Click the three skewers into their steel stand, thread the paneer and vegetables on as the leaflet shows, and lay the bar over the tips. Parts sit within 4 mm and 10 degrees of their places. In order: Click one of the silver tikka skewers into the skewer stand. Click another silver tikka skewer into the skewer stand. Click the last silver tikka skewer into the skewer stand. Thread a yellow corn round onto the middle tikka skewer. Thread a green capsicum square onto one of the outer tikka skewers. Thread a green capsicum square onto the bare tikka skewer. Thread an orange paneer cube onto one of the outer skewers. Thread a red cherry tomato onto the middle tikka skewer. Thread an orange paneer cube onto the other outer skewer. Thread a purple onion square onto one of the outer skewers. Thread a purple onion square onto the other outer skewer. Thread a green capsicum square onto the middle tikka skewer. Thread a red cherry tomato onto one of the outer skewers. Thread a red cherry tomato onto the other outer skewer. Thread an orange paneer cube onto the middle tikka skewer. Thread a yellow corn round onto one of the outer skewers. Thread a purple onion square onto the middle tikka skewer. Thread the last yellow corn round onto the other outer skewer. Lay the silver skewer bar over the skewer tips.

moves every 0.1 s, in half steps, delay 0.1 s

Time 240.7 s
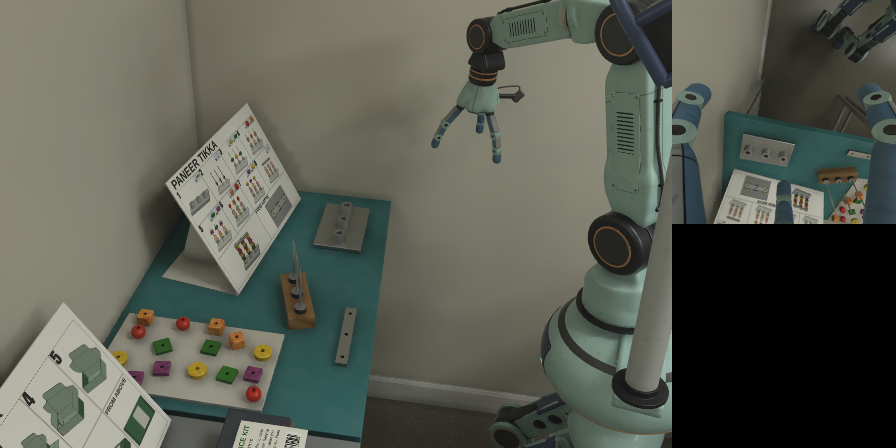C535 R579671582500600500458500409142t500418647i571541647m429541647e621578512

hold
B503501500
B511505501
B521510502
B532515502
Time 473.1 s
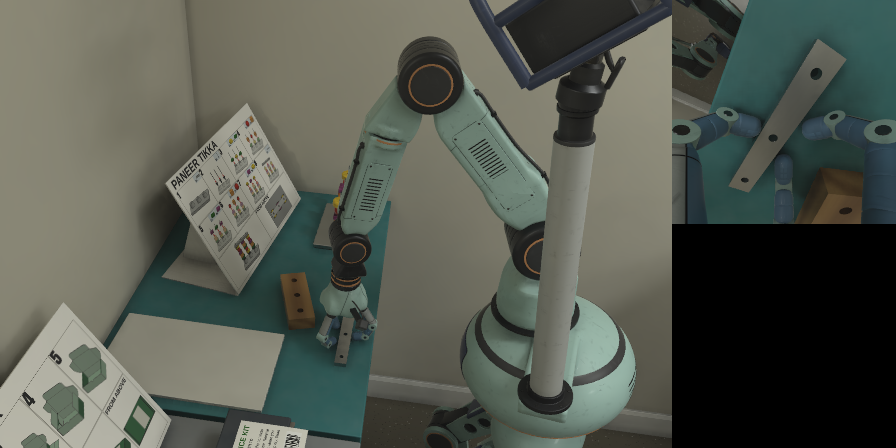C535 R508742495498600500401498513040t500468634i522513633m478512633e537596497

Ri495498500m505498500
Ri495497500m505497500
Ri495497500m505497500
Ri495497500m505497500
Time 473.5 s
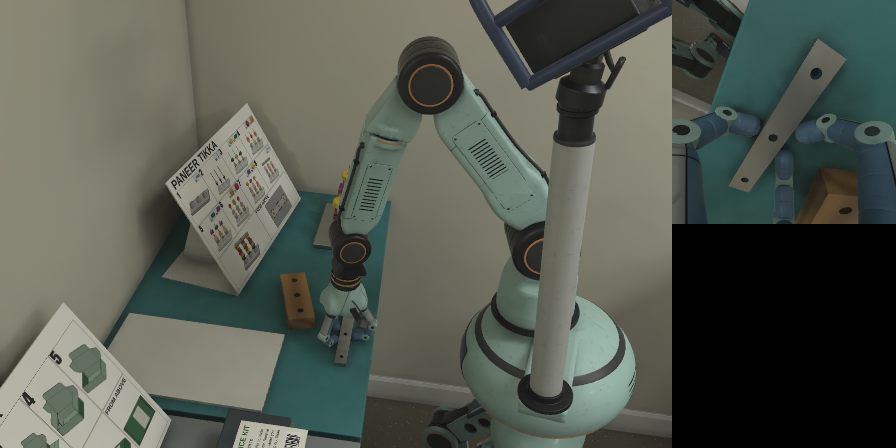C535 R508742495498600500401498513032t500467634i517510633m484509633e537596497

Ri495497500m505497500
Ri495497500m502498500
Ri495497500m499500500
Ri495497499m499501499
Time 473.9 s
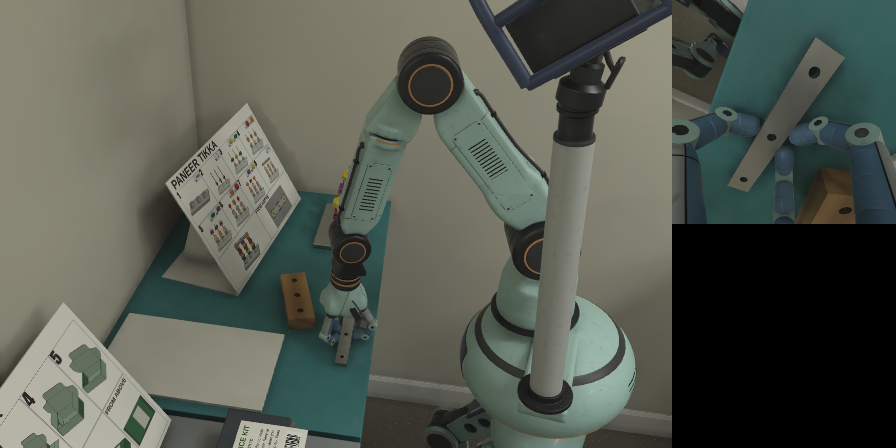C535 R508742495498600500401498513024t500467634i511507633m488507633e537596497

Ri495497499
Rt500502499i497498497m504498498
Rt500507497i493495493m509494494
Rt500511495i489493489m513492490
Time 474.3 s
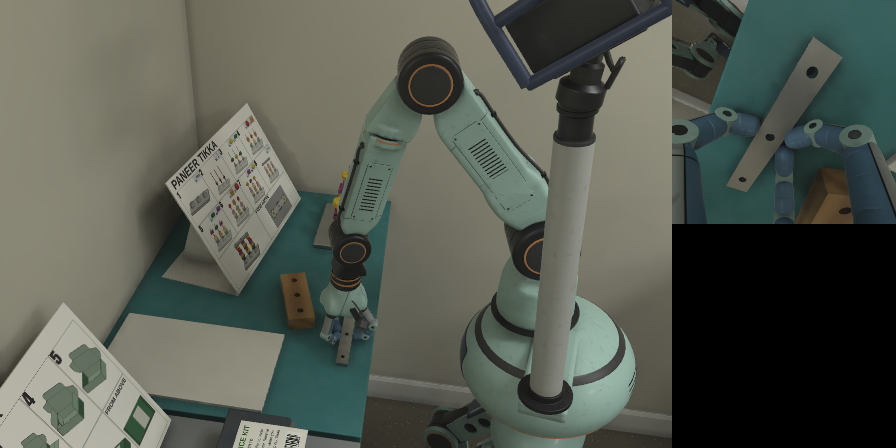C535 R508742495498600500401498513020t500468634i507505632m489507632e537596497

Rt500511495i489492490m512493491
Rt500511495i491492492
Ri490492492
hold
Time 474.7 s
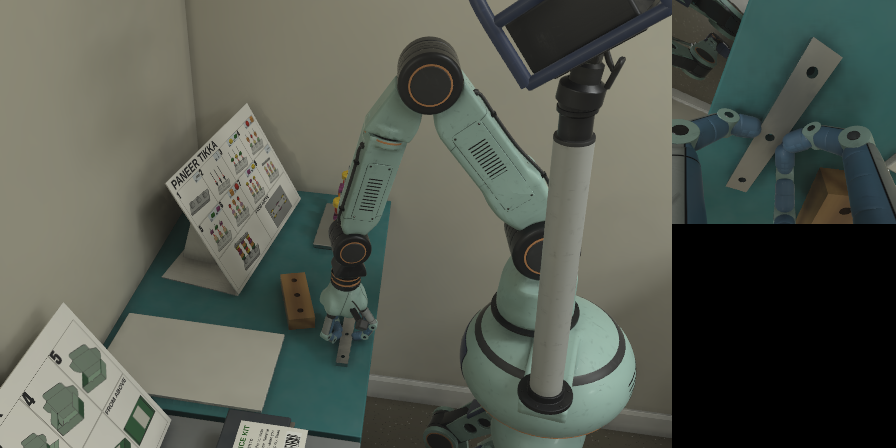C535 R508742495498600500401498513015t500469633i505505630m493505630e537596497

Ri490492491
hold
hold
R500498500
R500494500
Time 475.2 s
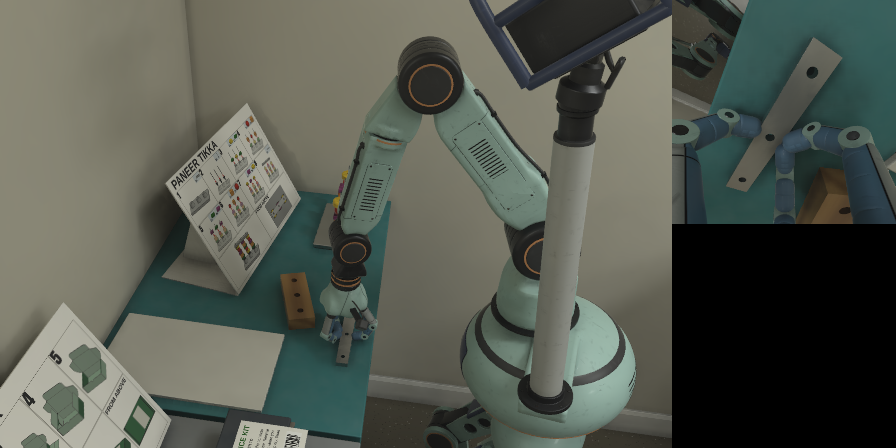C535 R508742495498600500401498513015t500469633i505505631m493505630e537596497

R500488500
R501482502
R500464507
R501444516
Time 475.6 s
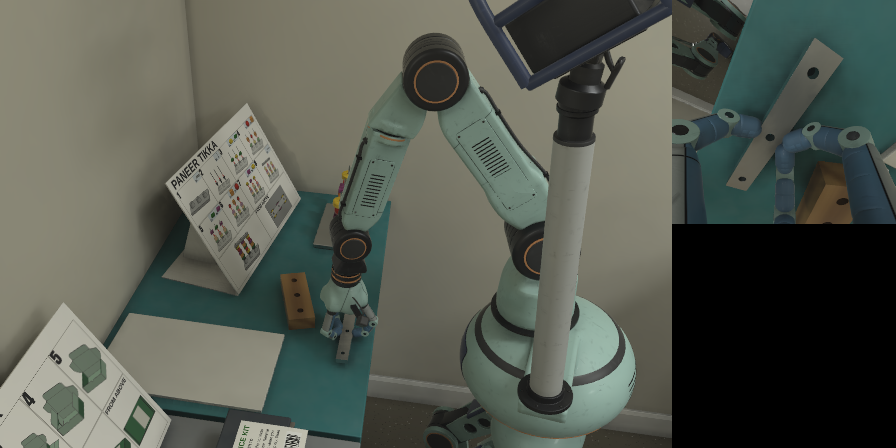C535 R509739496498600500401498513015t500469633i505505631m493505630e539595497

R500430538
R498426558
R497428575501502497500
R498434584
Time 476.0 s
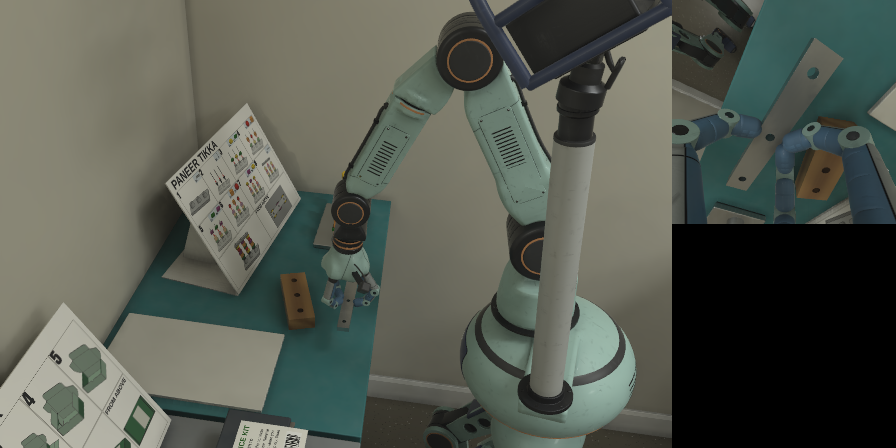C535 R508724505498600500401498513015t500469633i505505631m493505630e552586500

R498442591
R497448594
R498452598
R499456600
